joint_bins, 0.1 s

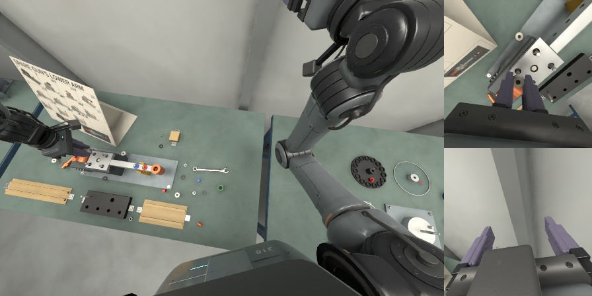R joints 44 5 -5 135 8 -98 -1, 538 -240 568, 99 0 -14, 0 -100 0, 94. L joints 116 62 -128 89 -75 12 -146, 488 476 173, 0 0 -100, -99 -15 0, 20. Torso joints 477. Base. Camera 211 -11 721, 30 -7 -95, -21 -98 0

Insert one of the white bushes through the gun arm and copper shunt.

128 128 128 128 128 128 128 255 127 128 128 128 129 127 128 0 128 128 128 128
